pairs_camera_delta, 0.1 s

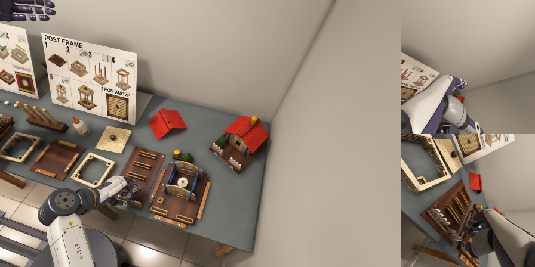R -230 212 695, 45 61 65, 28 -79 54, 17, tips 15 31 124, 24 63 126, 6 63 125, -10 40 66, -21 39 59. L -372 -278 441, 94 30 -18, -32 55 -77, 96, tips 15 12 123, 21 -106 124, 4 -106 125, -13 -107 122, -28 -104 102. Base. Camera 766, 3 -55 -83

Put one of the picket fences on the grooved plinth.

R: position x=+0 y=+1 z=+2 rotation rx=-0.1 ry=+0.1 rz=+0.0 grip=-1 thumb thumb_x=+0 thumb_y=+0 thumb_z=+0 middle middle_x=+0 middle_y=-1 middle_z=+0 ring ring_x=+0 ring_y=+0 ring_z=+0 little little_x=+0 little_y=+0 little_z=-1 | L: position x=+0 y=+0 z=+0 | base forward=+0 left=+0 turn_left=+0.0
